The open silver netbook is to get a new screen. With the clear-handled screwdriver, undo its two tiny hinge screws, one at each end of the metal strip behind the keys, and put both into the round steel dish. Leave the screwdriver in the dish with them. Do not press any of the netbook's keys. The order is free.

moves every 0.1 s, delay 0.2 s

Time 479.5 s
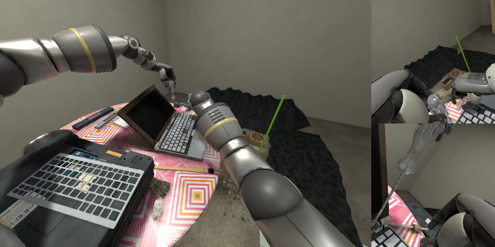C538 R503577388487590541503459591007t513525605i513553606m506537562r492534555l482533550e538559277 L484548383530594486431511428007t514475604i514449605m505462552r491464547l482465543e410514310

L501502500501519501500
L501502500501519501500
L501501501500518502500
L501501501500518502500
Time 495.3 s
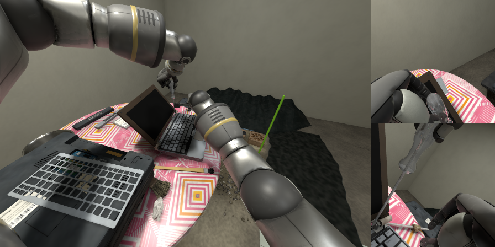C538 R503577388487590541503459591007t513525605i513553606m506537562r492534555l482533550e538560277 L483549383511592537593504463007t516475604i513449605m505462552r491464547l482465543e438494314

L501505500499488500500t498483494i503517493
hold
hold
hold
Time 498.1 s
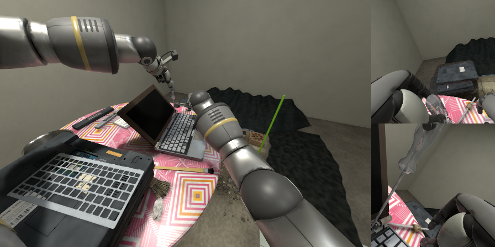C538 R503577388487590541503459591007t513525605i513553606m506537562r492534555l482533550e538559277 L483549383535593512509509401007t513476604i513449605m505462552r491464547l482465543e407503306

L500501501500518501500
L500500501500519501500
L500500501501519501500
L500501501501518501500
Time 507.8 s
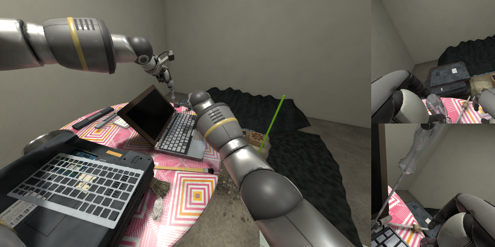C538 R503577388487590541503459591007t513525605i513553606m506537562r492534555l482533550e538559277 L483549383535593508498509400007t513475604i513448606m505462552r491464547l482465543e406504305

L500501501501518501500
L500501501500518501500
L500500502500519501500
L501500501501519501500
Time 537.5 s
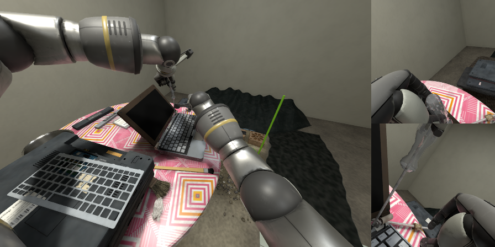C538 R503578388487590541503459591007t513525605i513553606m506537562r492534555l482533550e538560276 L483549383525592529562507422007t513475604i513449606m505462552r491464547l482465543e417503311

L499504502500520501500
L499504501500519501500
L500504501501519501500
L500504502501520501500
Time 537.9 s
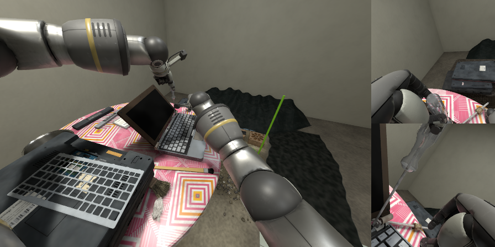C538 R503578388487590541503459591007t513525605i513553606m506537562r492534555l482533550e538560276 L483549383531593521537508407007t515475604i513449605m505462552r491464547l482465543e411505308

L499504502500520501500
L499504501500519501500t497482494
L500504501500519501500
L500505502500520501500
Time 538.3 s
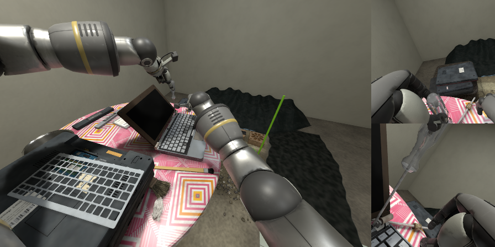C538 R503578388487590541503459591007t513525605i513553606m506537562r492534555l482533550e538560276 L483549383535593512508510401007t516476604i513449605m505462552r491464547l482465543e406507306

L500505502500520501500
L499504502500520501500
L500505502500520501500
L500505501500519501500t495482494
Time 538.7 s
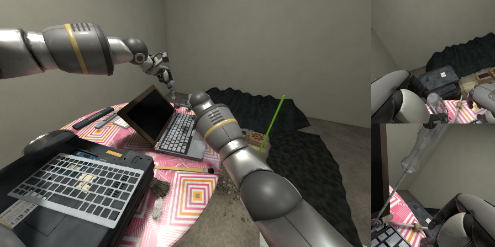C538 R503578388487590541503459591007t513525605i513553606m506537562r492534555l482533550e538560277 L484549383536593503479511403007t516476604i513449605m505462552r491464547l482465543e405509306

L500505501501519502500
L500505501501520502500
L501505501500520501500
L501505501500520501500
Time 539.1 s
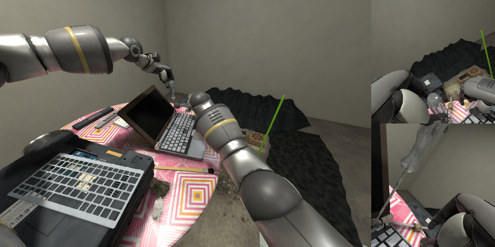C538 R503578388487590541503459591007t513525605i513553606m506537562r492534555l482533550e538560277 L484549383533594494452511413007t516475604i513449605m505462552r491464547l482465543e406512307

L500505501500520502500t493482494i503518492
L500505501500520502500
L501505501500520501500
L501504501500520501500
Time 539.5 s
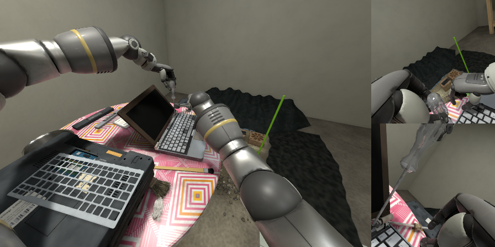C538 R503578388487590541503459591007t513525605i513553606m506537562r492534555l482533550e538560277 L484549383529595485429511430007t516476604i513450605m505462552r491464547l482465543e411515311

L501504501501520502500
L501505501501520501500
L501505500500520501500t492482493
L501504500500520502500
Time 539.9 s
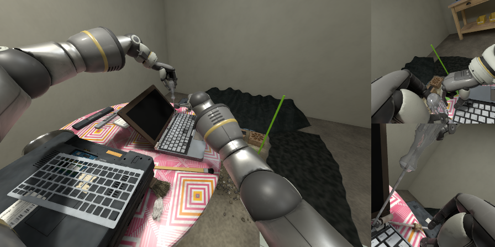C538 R503578388487590541503459591007t513525605i513553606m506537562r492534555l482533550e538560276 L484549383522595479412510454007t516476604i513450605m505462552r491464547l482465543e420517315

L501504501501520502500
L501504501501519501500
L500504500500512501500
Lt491482494
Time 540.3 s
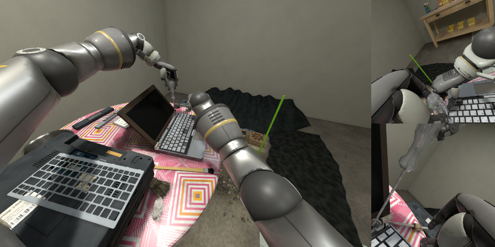C538 R503578388487590541503459591007t513525605i513553606m506537562r492534555l482533550e538560276 L484549383514596474402509481007t516476604i513450605m505462552r491464547l482465543e435518320

L499504500
L500504500500501500500
hold
hold
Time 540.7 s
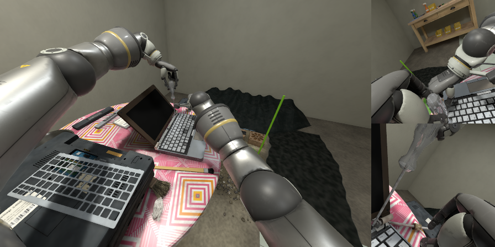C538 R503578388487590541503459591007t513525605i513553606m506537562r492534555l482533550e538560276 L484549383512596473401509488008t515476604i513450605m505462552r491464547l482465543e437518320

hold
hold
hold
hold
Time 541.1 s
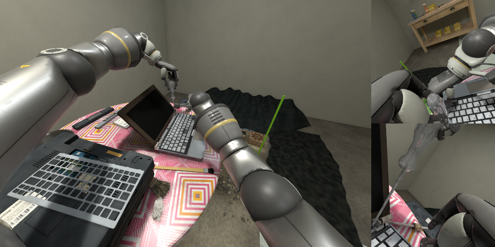C538 R503578388487590541503459591007t513525605i513553606m506537562r492534555l482533550e538560276 L484549383512596473401509488008t515476604i513450605m505462552r491464547l482465543e437518320

L499504501
L499504501500499500500
L499504501499492500500
L498504501499485500500
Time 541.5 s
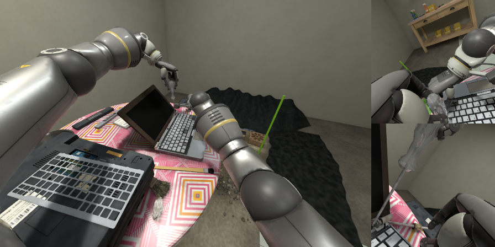C538 R503578388487590541503459591007t513525605i513553606m506537562r492534555l482533550e538560276 L484549383512596473401509488008t515476604i513450605m505462552r491464547l482465543e437518320

L498504500500482500500
L499505500500482499500
L499505500499482499500
R500501501 L498505500499481499500
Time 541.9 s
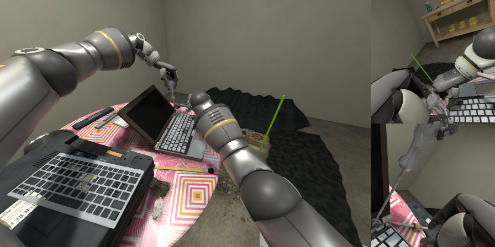C538 R503578388487590541503459591007t513525605i513553606m506537562r492534555l482533550e538560277 L484549383518595476406509466008t515476604i513450605m505462552r491464547l482465543e423517317

L498505500500481499500
L498505500499481499500
L499505500499481499500
L499505500500481499500
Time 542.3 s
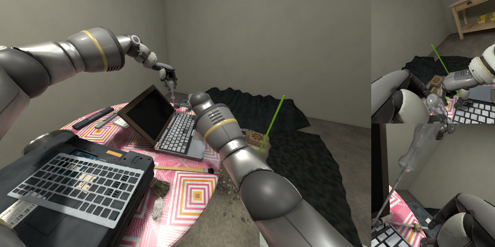C538 R503578388487590541503459591007t513525605i513553606m506537562r492534555l482533550e538560277 L484549383526595482420510441008t514476604i513450605m505462552r491464547l482465543e413515312

L499505500500481499500
L499506500499481499500
L499505500499481500500
L499505499499481500500
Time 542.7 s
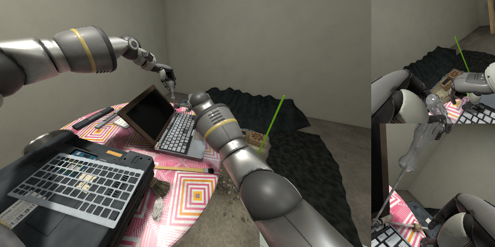C538 R503578388487590541503459591007t513525605i513553606m506537562r492534555l482533550e538560277 L483549383532594490441511420007t512476604i513450605m505462552r491464547l482465543e407512308

L500505499499481499500
L499505500499482499500
L499505500499482499500
L500505499499481500500
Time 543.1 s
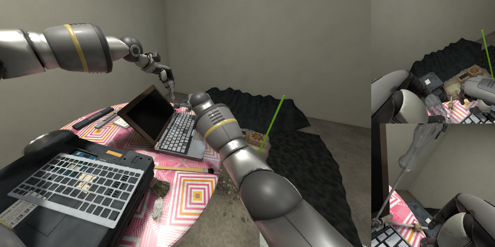C538 R503578388487590541503459591007t513525605i513553606m506537562r492534555l482533550e538560277 L483549383535594498466511406007t510476604i513450605m505462552r491464547l482465543e405507306

L500505499500481500500t499482494i503518493
L500505500500481499500
L499505500499481499500
L500505500499480500500
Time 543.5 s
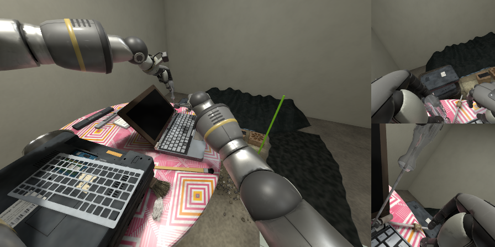C538 R503578388487590541503459591007t513525605i513553606m506537562r492534555l482533550e538560277 L483549383536593508494510401007t509475604i513449605m505462552r491464547l482465543e406503305

L500505500499480500500t501483494
L500505500500482500500
L500505500500489500500t503483494
hold
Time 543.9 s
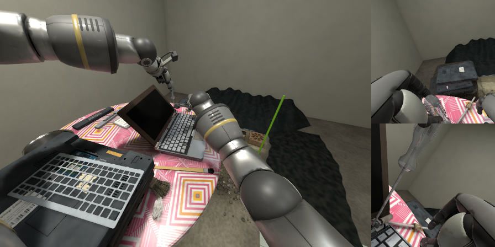C538 R503578388487590541503459591007t513525605i513553606m506537562r492534555l482533550e538560277 L483549383534593517523509403007t508475604i513449605m505462552r491464547l482465543e410500306

hold
hold
Lt504483495
L500505501500499500500
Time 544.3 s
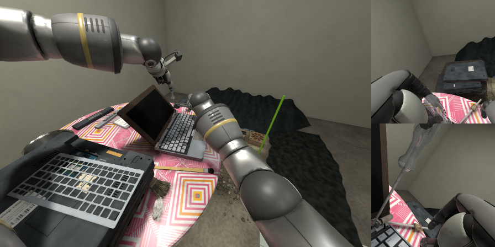C538 R503578388487590541503459591007t513525605i513553606m506537562r492534555l482533550e538560277 L483549383533593519529509405007t509475603i513449605m505462552r491464547l482465543e411499307

L500505501499492500500
L500505500499485500500
L500505500499483499500
L500505500499482499500
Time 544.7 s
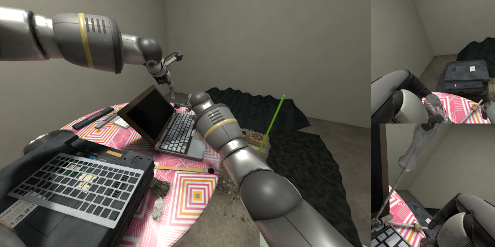C538 R503578388487590541503459591007t513525605i513553606m506537562r492534555l482533550e538560277 L483549383531593521537509407007t510475604i513449605m505462552r491464547l482465543e414498308

L500505500499482500500t504482495i503518494
L501505500499483500500
L500505500499489500500
Lt506483495i502518493
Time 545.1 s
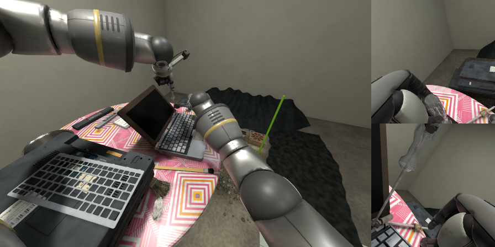C538 R503578388487590541503459591007t513525605i513553606m506537562r492534555l482533550e538560277 L483549383526592528560507420007t509475604i514449606m505462552r491464547l482465543e420496310

hold
hold
hold
hold
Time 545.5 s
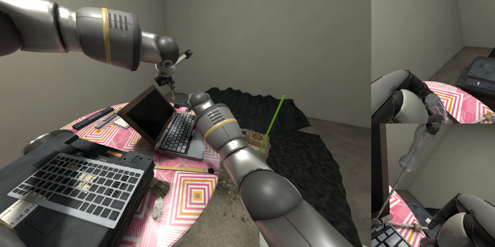C538 R503578388487590541503459591007t513525605i513553606m506537562r492534555l482533550e538560277 L483549383525592529565507424007t510475604i516449606m505462552r491464547l482465543e421496310

L500505501500496500500t506483494
L500505500500490500500
L500506500499486500500
L500505500499484499500
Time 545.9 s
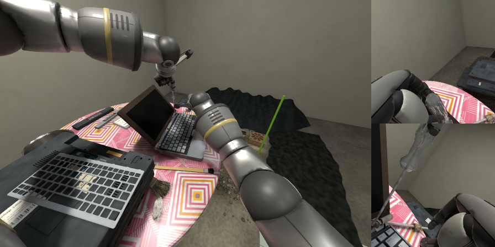C538 R503578388487590541503459591007t513525605i513553606m506537562r492534555l482533550e538560277 L483549383523592531570507429006t511474604i516449606m505462552r491464547l482465543e423495311

L500505500499484499500t507483494
L501505500499485500500
L501505500499488500500
L500505501499494500500
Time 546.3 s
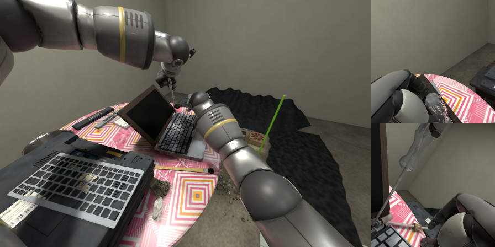C538 R503578388487590541503459591007t513525605i513553606m506537562r492534555l482533550e538560277 L483549383517592535584505446006t512474604i516449606m505462552r491464547l482465543e430494313

Lt508483495i500519492
hold
hold
Li503516494
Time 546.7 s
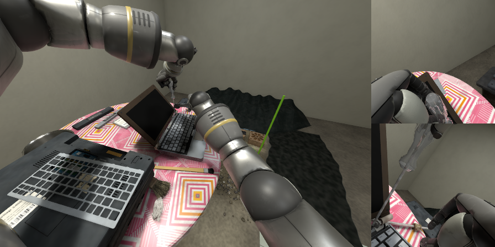C538 R503578388487590541503459591007t513525605i513553606m506537562r492534555l482533550e538560277 L483549383515592536587505450007t513475604i513449606m505462552r491464547l482465543e432494313

hold
L500505500499496500500
L501506500499491500500
L501506501499487500500
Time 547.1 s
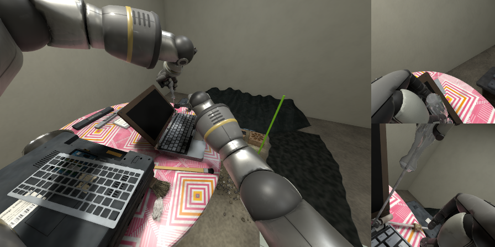C538 R503578388487590541503459591007t513525605i513553606m506537562r492534555l482533550e538560277 L483549382514592536588505452007t514476604i514449606m505462552r491464547l482465543e433494313

L501505501499486499500
L500505501499486499500
L501506500499487500500
L501506500499490500500
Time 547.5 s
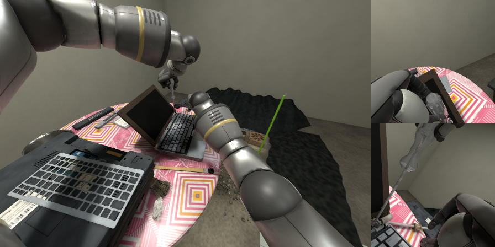C538 R503578388487590541503459591007t513525605i513553606m506537562r492534555l482533550e538560277 L483549383508592538595504470007t514475604i514449606m505462552r491464547l482465543e439494315

L500506501499494500500
hold
hold
L500505501
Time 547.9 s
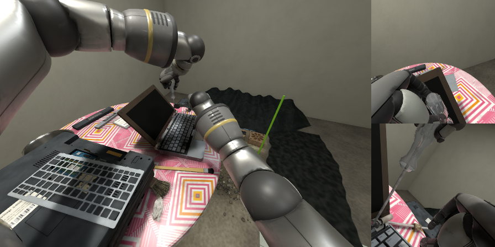C538 R503578388487590541503459591007t513525605i513553606m506537562r492534555l482533550e538560277 L483549382505592538598503479007t514475604i514449606m505462552r491464547l482465543e441497316

L500504501
L500503501499501500500
L499503501499508500500
L499502501500515500500
L499502501500518500500
L499502501500519501500
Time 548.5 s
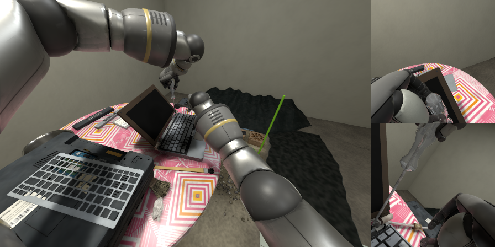C538 R503578388487590541503459591007t513525605i513553606m506537562r492534555l482533550e538560276 L483549382508593537596503471007t514476604i514449606m505462552r491464547l482465543e437496315

L498502501501519501500
L499502501501519501500
L499501501500519501500
L499501501500519501500
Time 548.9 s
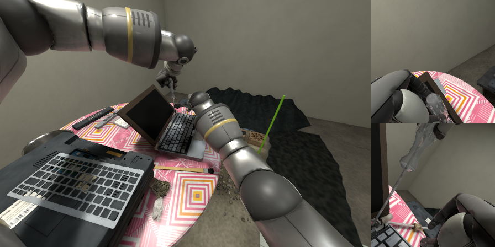C538 R503578388487590541503459591007t513525605i513553606m506537562r492534555l482533550e538560276 L483549383517592534583505445007t514475604i514449606m505462552r491464547l482465543e428496313

L499501501500520501500
L500501501501520500500
L500501501501519500500t499482494i502517493
L499501501500519501500
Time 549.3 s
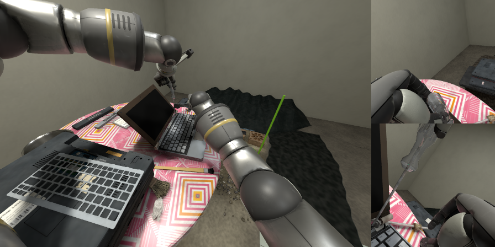C538 R503578388487590541503459591007t513525605i513553606m506537562r492534555l482533550e538560276 L483549383525593528563507423007t519475604i513449606m505462552r491464547l482465543e419497310

L500501501500519501500
L500501501500519500500
L500501501500519500500
L499500501501519501500t498482494
